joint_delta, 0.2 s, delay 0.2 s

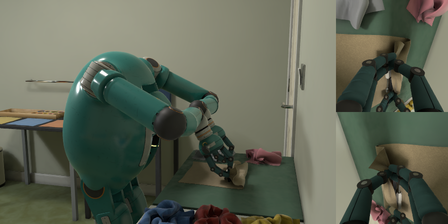R joints 68 42 -78 122 35 -90 -84, 425 -80 856, 53 -2 -85, -85 1 -53, 0, tips 0 -9 146, 12 1 146, -12 3 147. L joints 60 37 -70 123 -151 96 90, 414 65 857, 54 0 -84, 84 0 54, 0, tips 0 1 143, 12 1 145, -12 3 144. Torso joints 487. Base. Camera 572 -1354 1299, -27 95 -17, 96 27 -1

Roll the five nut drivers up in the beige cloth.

R493496492505489497508501t500523487i500485492m500483491 L487496487508481504510501t500486491i500513493m500510495 B500500500
